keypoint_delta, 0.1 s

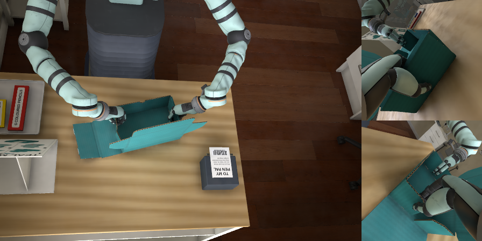R -11 1164 520, 6 99 -9, 95 -3 32, 0, tips 13 34 104, 16 43 104, 4 43 105. L 214 1195 562, -12 98 -17, 98 15 16, 4, tips 14 -32 104, 18 -48 105, 4 -47 105. Base. Camera 1221, 18 89 42, 98 -19 0

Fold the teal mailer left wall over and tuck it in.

R504503498495501499495501499t503528486i500484492m500489494 L500500500495499500504500501t500483493i499513495m500508496 B500500500
